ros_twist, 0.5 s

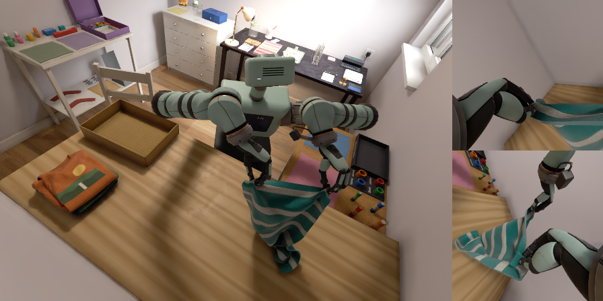R 599 -64 336, 41 1 -91, 28 95 13, 1, tips 12 36 103, 13 50 105, 3 49 104. L 606 134 337, 41 -1 -91, -72 -61 -33, 0, tips 13 -37 102, 17 -50 105, 4 -48 105. Base. Camera 912 -186 794, -66 8 -75, -2 99 12

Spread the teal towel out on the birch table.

right_twist: {linear: {x: 0.004, y: -0.012, z: 0.009}, angular: {x: -0.02, y: -0.02, z: 0.03}}
right_gripper: {position: 0.000}
right_thumb: {thumb_x: 0.000, thumb_y: 0.000, thumb_z: 0.000}
right_index: {index_x: 0.000, index_y: 0.000, index_z: 0.000}
right_middle: {middle_x: 0.000, middle_y: 0.000, middle_z: 0.000}
left_twist: {linear: {x: -0.007, y: -0.009, z: 0.009}, angular: {x: -0.01, y: -0.02, z: 0.04}}
left_gripper: {position: 0.000}
left_thumb: {thumb_x: 0.000, thumb_y: 0.000, thumb_z: 0.000}
left_index: {index_x: 0.000, index_y: 0.000, index_z: 0.000}
left_middle: {middle_x: 0.000, middle_y: 0.000, middle_z: 0.000}
cmd_vel: {linear: {x: 0.000, y: 0.000}, angular: {z: 0.000}}
